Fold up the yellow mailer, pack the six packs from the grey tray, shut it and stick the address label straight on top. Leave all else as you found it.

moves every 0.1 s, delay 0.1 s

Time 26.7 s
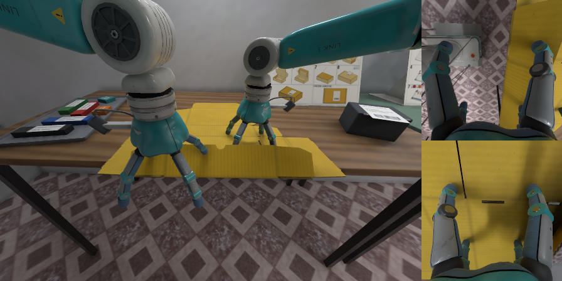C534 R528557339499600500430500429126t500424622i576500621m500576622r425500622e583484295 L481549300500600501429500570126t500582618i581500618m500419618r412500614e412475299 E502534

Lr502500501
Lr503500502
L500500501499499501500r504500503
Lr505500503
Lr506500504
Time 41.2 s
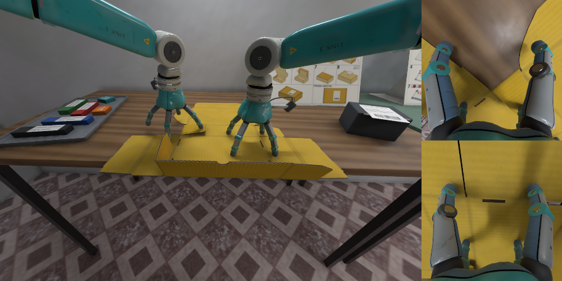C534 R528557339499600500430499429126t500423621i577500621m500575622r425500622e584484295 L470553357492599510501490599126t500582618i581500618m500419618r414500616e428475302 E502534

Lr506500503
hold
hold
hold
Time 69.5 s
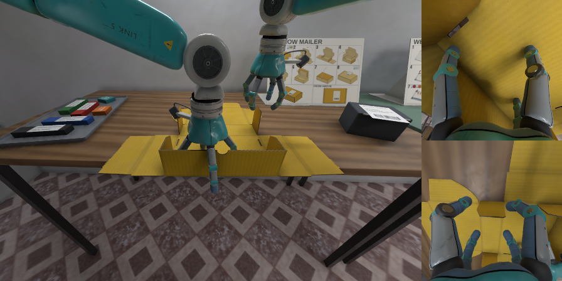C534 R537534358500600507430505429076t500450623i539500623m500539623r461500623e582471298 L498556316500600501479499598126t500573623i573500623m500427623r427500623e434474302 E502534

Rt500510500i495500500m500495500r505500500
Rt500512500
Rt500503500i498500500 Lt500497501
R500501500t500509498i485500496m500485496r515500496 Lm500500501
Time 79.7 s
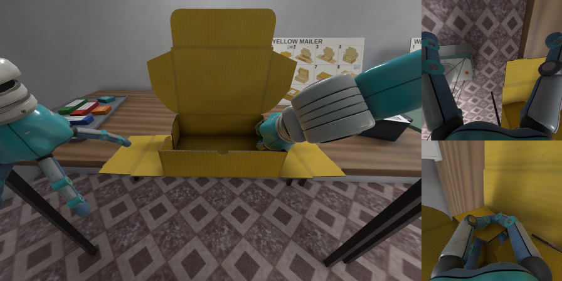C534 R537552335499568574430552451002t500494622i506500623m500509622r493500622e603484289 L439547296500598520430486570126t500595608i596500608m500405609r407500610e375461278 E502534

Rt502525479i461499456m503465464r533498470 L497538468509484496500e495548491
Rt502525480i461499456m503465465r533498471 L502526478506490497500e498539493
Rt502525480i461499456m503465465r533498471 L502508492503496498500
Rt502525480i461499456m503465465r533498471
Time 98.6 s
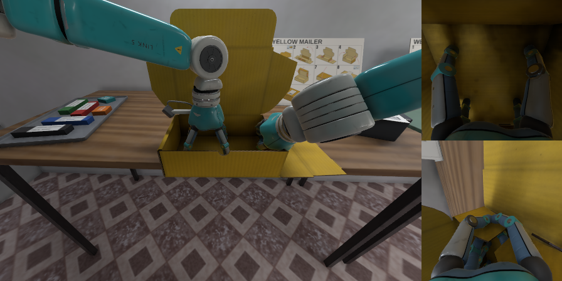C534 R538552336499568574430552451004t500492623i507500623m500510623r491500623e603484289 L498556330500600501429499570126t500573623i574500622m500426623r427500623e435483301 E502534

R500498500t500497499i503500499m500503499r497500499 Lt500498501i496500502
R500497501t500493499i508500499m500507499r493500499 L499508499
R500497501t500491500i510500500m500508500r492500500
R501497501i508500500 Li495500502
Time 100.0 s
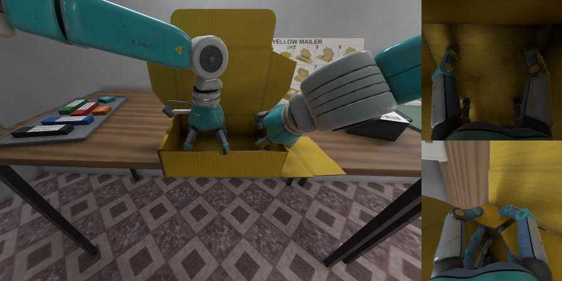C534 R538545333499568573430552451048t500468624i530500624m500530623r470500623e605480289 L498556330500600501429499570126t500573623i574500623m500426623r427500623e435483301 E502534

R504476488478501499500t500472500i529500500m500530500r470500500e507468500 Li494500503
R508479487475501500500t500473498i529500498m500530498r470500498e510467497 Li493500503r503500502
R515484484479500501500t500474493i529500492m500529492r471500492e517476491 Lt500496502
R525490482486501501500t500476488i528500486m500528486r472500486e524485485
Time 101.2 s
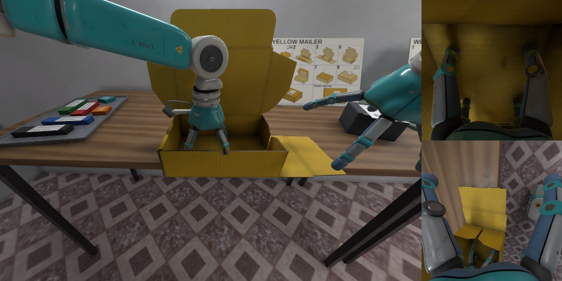C534 R569534309499594535426523437126t500405608i594500610m500594609r406500609e633460266 L498556330500600501429499570126t500573623i573500623m500427623r427500623e435483301 E502534

R509529474499504501500e507514492
R506531474499505501500 Li492500503
R505533473499505502500 Lt500496501
R505533473499505502500
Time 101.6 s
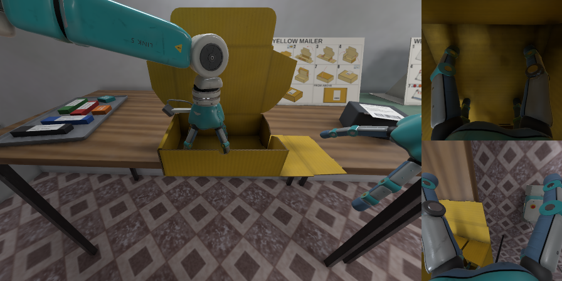C534 R574546297500594534422521441126t500405608i594500610m500594609r406500609e637465261 L498555330500600501429499570126t500573623i573500622m500427623r427500623e435482301 E502534

R505532473499505502500 Lr504500501
R504525479
R502512490500501501500 Lt500495502m500507503
R500503498 Li492500504
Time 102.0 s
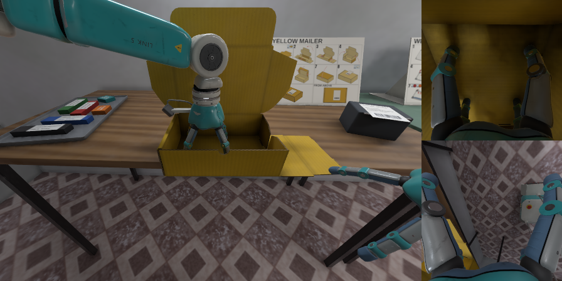C534 R576560286500595533418519446126t500405608i594500610m500594609r406500609e639475257 L498555330500600501429499570126t500573623i573500623m500427623r427500623e435482301 E502534

hold
R500499501
Re498497503 Lr504500502
Li491500503
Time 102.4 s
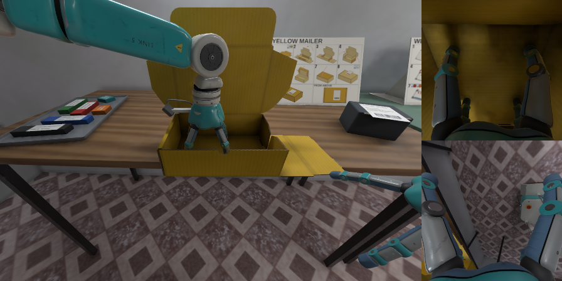C534 R576561285499594533418518446126t500405608i594500610m500594609r406500609e639476256 L498555330500600501429499570126t500573623i573500624m500427623r427500623e435482301 E502534

hold
L499509499
R500504501
R500512503
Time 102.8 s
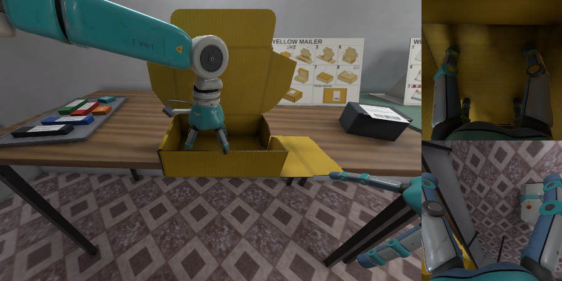C534 R576562285499594533418518446126t500405608i594500610m500594609r406500609e639476257 L498556330500600501429499570126t500573623i573500623m500427623r427500623e435483301 E502534

R499519504
R500521504 Li491500502
R500518506
R500512511
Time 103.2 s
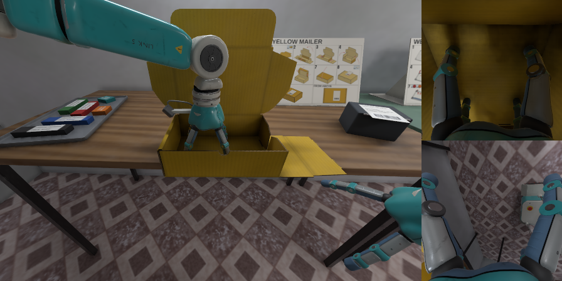C534 R576570287499595533418518446126t500405608i594500610m500594609r406500609e638481258 L498556330500600501429499570126t500573623i573500623m500427623r427500623e435483301 E502534

R500506517e494501509 Lm500507503
R500501520e493497511 Lt500495502i492500503
R500495517
R500484509
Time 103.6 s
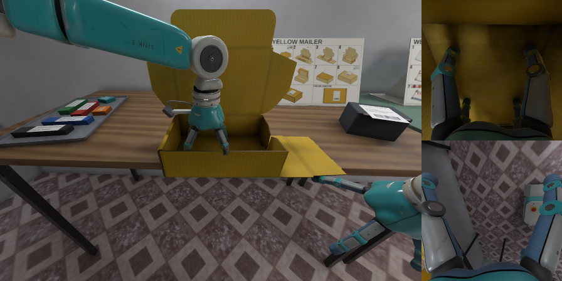C534 R576572294499594533418518446126t500405608i594500610m500594609r406500609e635483261 L498556330500600501429499570126t500573623i572500623m500427623r427500623e435483301 E502534

R500476504499500499500
R498474502497498499500 Lm500508502
R497475503495496499500 Lr505500502
R497474505493494498500r497500498 Li493500503
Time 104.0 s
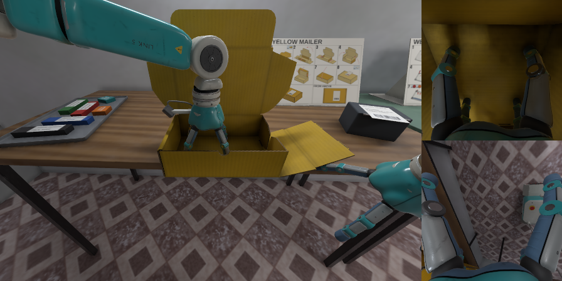C534 R575563295500595530419517443126t500405608i594500610m500594609r407500610e636477262 L498556330500600501428499570126t500573623i572500623m500427623r427500623e435483301 E502534

R494475506491493498500e493477512
R490477506490492498500r497500497e491478515
R487480507489491499500r497500497
R484482508489490499500 Lm500507503
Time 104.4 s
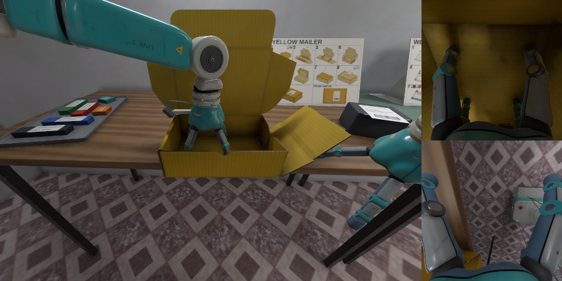C534 R572553297500599517427512433126t500405608i594500610m500594609r406500609e634467266 L498556330500600501428499570126t500573623i572500623m500427623r427500623e435483301 E502534

R482484510489489498500
R480488511490487499500
R483492510493489500500
R491495505497494500500
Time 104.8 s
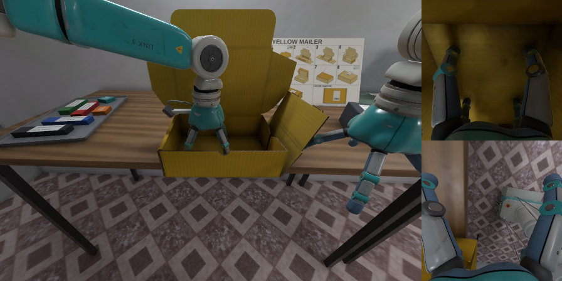C534 R564547301500600502440501420126t500405608i594500610m500594609r405500609e627463274 L498556330500600501428499570126t500573623i572500623m500427623r427500623e435483301 E502534

Li494500503
Rr497500497
Li494500502
R500499506500499500500t500508507i492500506m500492506r507500505
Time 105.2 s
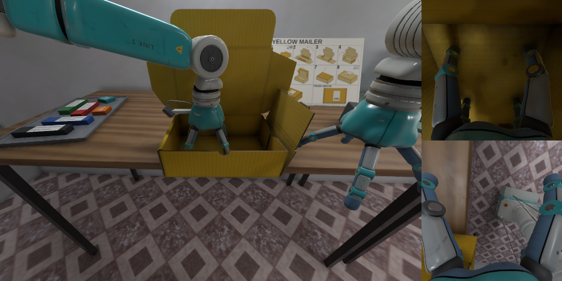C534 R563546301500600500442500419126t500405608i594500610m500594609r406500609e625463276 L498556330500600501428499570126t500573623i573500624m500427623r427500623e435483301 E502534

R501496516500497500500t500512510i488500509m500488509r512500509
R502494525500496500500t500512509i488500508m500488508r512500508
R502494527500495500500t500514509i492500505m500492505r510500506
R501494527500496501500t500513507i488500507m500488507r514500506
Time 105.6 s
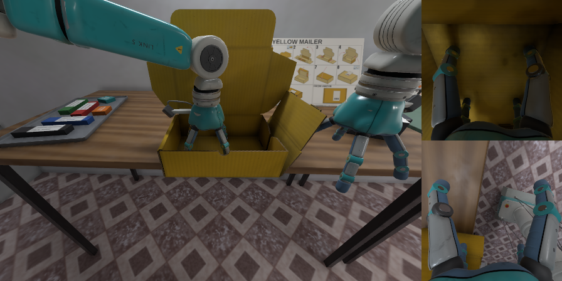C534 R564545309500600500445500416126t500417617i583500617m500583617r418500618e623463278 L498556330500600501428499570126t500573623i573500623m500427623r427500623e435483301 E502534

R498495527500499504500t500511505i487500506m500487506
R495496526500501507500t500508503i487500505m500487505r509500503e497501503
R493497526500501509500t500506501i488500502m500488502r511500501e497502503
R493496526500501509500t500504500i487500500m500487500r512500500
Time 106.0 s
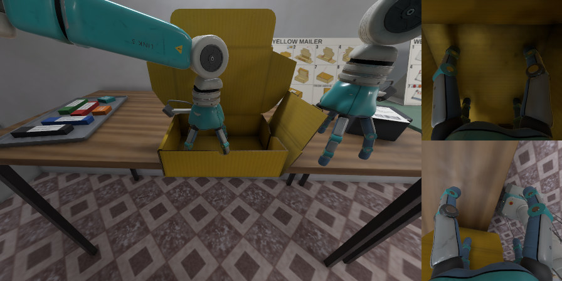C534 R562542320492600500447496415126t500430623i570500623m500570623r432500623e621463280 L498555330500600501428499570126t500573623i573500623m500427623r427500623e435482301 E502534

R493496525500502509500t500504500i489500500m500489500r511500500
R492496521499504508500t500506500i489500500m500489500r510500500
R490495511499507505500t500510500i491500500m500495500r504500500
R489494503498510503500t500510500i496500500m500495500r503500500
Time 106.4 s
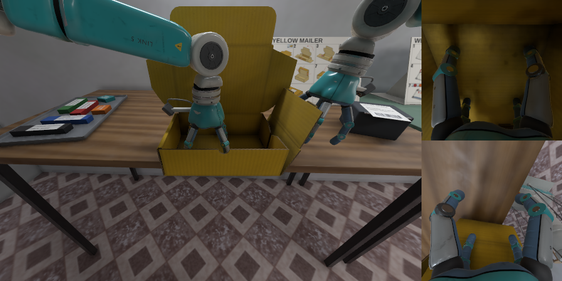C534 R558540329480598499444488418107t500437624i556500623m500557623r447500624e619465282 L498555330500600501428499570126t500573623i573500623m500427623r427500623e435482301 E502534

R489494499497513502500t500509500i496500500m500496500r501500500
R491495499498511501500t500503500i496500500m500496500r503500499 Li494500502
R495497499t500510500i478500498m500479498r520500497
Rt500524498i461500491m500461492r537500491
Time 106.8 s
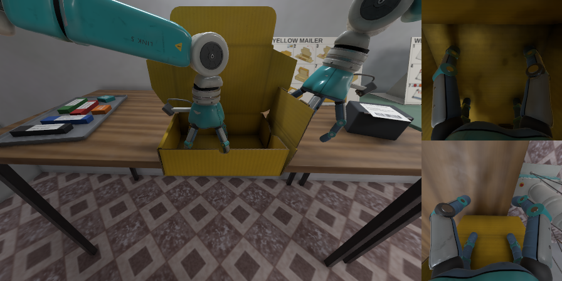C534 R554538329478597500432484428093t500446624i551500623m500552623r452500624e617464283 L498555330500600501428499570126t500573623i573500623m500427623r427500623e435482301 E502534

Rt500531494i459500487m500457487r539500487
Rt500495499i515500501m500514501r482500501
Rt500483501r463500505
Rr453500504 Lt500495501
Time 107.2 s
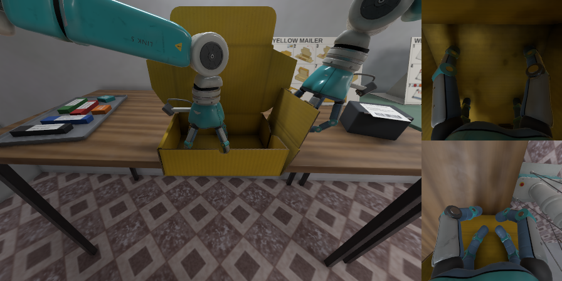C534 R554538329478597500432484428049t500463622i526500620m500526620r474500620e617464283 L498555330500600501428499570126t500573623i573500623m500427623r427500623e435482301 E502534

R498497500i516500501r466500497
R491492499500500502500r478500496 Li495500502
R484487499500500503500r488500497
R482487499500500499500r496500499
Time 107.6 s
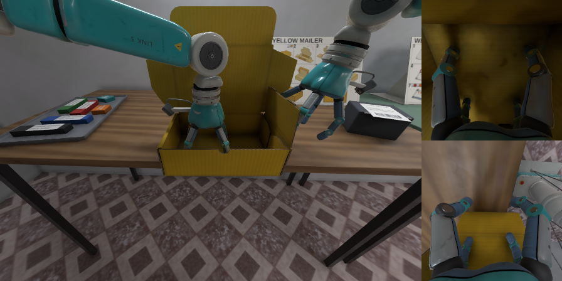C534 R552536329476597500432483429087t500449623i550500623m500550623r435500621e617464283 L498555330500600501428500570126t500573623i573500623m500427623r427500623e435482301 E502534

R479488500500499496500r498500500
R477492500500499494500r499500500 Lt500496502
R476498500500499492500r501500500
R477505500500499491500r502500501
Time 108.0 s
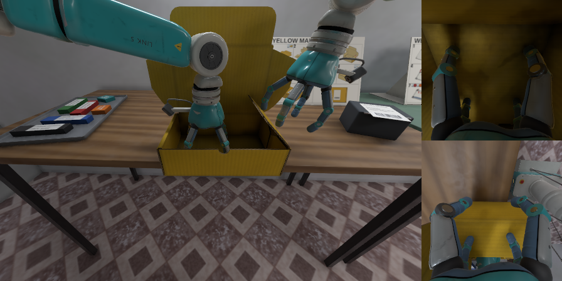C534 R543532328482598500431488429088t500449623i550500623m500550623r439500622e611461287 L498555330500600501428499570126t500573623i573500623m500427623r427500623e435482301 E502534

R479509500500499491500r504500501
R483513500499500490500r504500501 Lm500506502r504500502
R487517500499500491500r505500501 Lt500496502
R491520501500500494500r506500501
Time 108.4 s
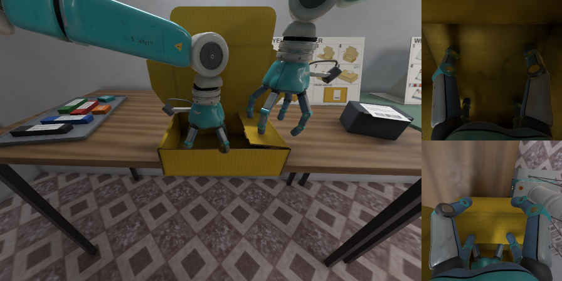C534 R535536328496600500430497429087t500449623i550500623m500550623r443500623e599461293 L498555330500600501428499570126t500573623i573500623m500427623r427500623e435482301 E502534

R497522501501500497500r505500500
R504521500
R510520500500500499500m500501501
R514519501
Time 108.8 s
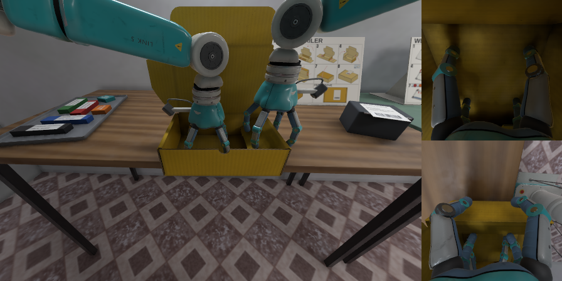C534 R535545328500600500430500428089t500449623i550500623m500551623r449500623e594466295 L498555330500600501428499570126t500572624i573500623m500427623r427500624e435482301 E502534

R514516501
R509508501
Rm500497500 Lm500506503
Lt500497501
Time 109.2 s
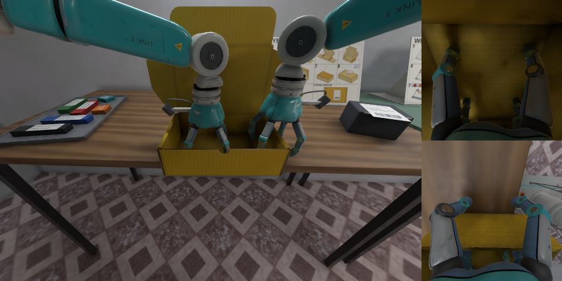C534 R539550328500600500430500428091t500449623i550500623m500553623r449500623e596469294 L498555330500600501428499570126t500572624i573500623m500427623r427500624e435482301 E502534

Rm500496500r501500501
Rt500505500i495500500m500500501r501500500
R498500500t500511500i488500500m500501500
R496500501r501500500 Lt500497501r504500501
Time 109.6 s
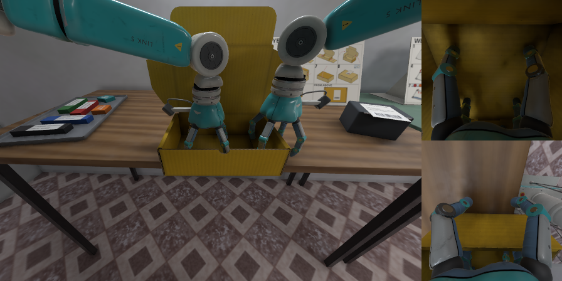C534 R539550328500600500430500429089t500451623i548500623m500553623r449500623e597469294 L498555330500600501428499570126t500573623i573500623m500427624r427500624e435482301 E502534

R495500501t500509500i488500500r500500501 Lm500506502
R495500500t500511500i488500500r500500501
R496500500t500511500i488500500 Lr503500501
R496500501t500512500i487500500r499500500
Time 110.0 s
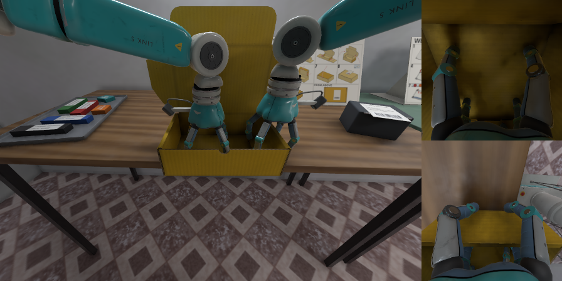C534 R537550328500600500430500428076t500465623i534500624m500554623r448500624e595469294 L498555330500600501428499570126t500573623i573500623m500427623r428500623e435482301 E502534

Rt500512500i487500500
Rt500504499i494500498m500492501r507500500 Lt500498500
Rt500503497i494500496m500488500r511500499 Lm500506501
Rt500507497i489500495m500481499r517500499 Lt500498501
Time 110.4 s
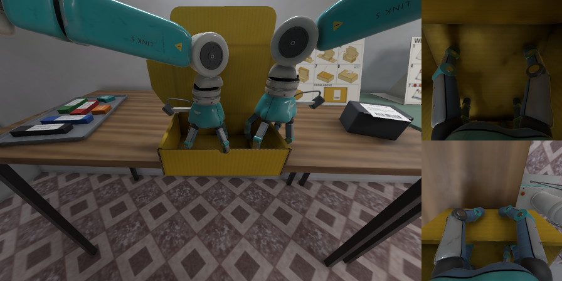C534 R536550328500600500430500428066t500474623i525500624m500553623r449500624e594469295 L498555330500600501428499570126t500573623i573500623m500427623r427500623e435482301 E502534

Rt500509497i488500496m500485499
Rt500509497i487500495 Lm500506502
Rt500511497i484499494m500492499r508499499
Rt500512496i483499493m501491498r508499498
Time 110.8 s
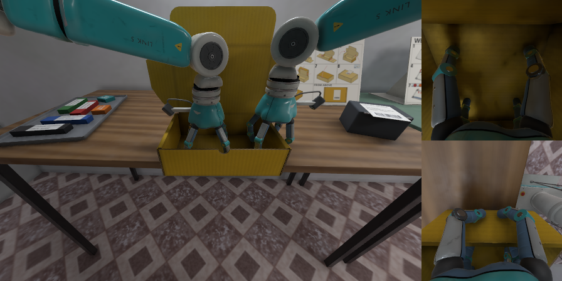C534 R536551328501600500430500429049t500478622i521500622m500540623r462500623e594469295 L498555330500600501428499570126t500573623i573500623m500428623r427500623e435482301 E502534

Rt500512496i482499493m501490498r509499498
Rt500511495i482498492m502491498r509498498
Rt500511496i483498492m502492499r508498499 Lt500497501
Rt500511495i482497491m503492498r508497498 Lm500505503
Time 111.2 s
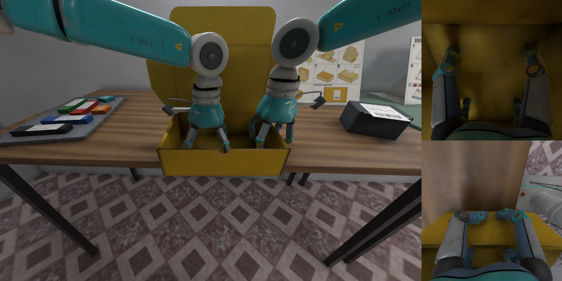C534 R537551328501600500430501429039t500482621i517500621m500534622r467500622e594469295 L498555330500600501428499570126t500573623i573500623m500428623r427500623e435482301 E502534

Rt500512495i481497490m503490498r509497498
R496498500t501512494i480496489m504489497r510496497 Li495500503
R497498500t501513493i479496488m504487496r512496496
R498498500t501514492i478496487m505486496r513495496
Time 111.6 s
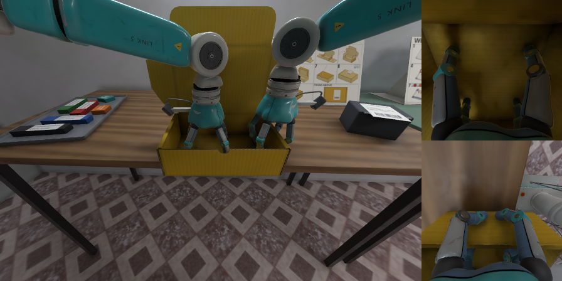C534 R537551328501600500430501429038t500483621i517500621m500534622r467500622e594469295 L498555330500600501428500570126t500573623i573500623m500427623r427500623e435482301 E502534

R498498500t501515492i477496487m505485496r514495496 Lr503500502
R499498501t501515491i476495485m505484495r515495495 Li494500502
Rt501515491i475495484m505483494r516494495 Li494500501
R500498500t501516490i475495483m505482493r517494494
